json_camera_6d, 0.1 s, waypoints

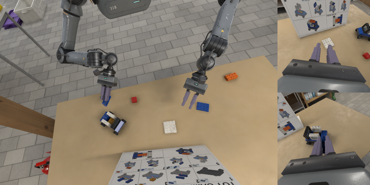R -185 30 761, -19 97 14, -93 -23 29, 14. L 234 59 675, -32 92 22, -85 -38 36, 24. Camera 785, -15 -47 -87
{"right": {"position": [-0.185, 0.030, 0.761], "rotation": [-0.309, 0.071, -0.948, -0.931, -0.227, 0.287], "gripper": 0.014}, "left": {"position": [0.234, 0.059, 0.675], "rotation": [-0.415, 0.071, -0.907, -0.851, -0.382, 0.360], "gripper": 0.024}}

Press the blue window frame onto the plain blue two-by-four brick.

{"right": {"position": [-0.198, 0.074, 0.751], "rotation": [-0.404, 0.041, -0.914, -0.850, -0.385, 0.358], "gripper": 0.000}, "left": {"position": [0.235, 0.060, 0.674], "rotation": [-0.416, 0.071, -0.907, -0.851, -0.382, 0.360], "gripper": 0.024}}
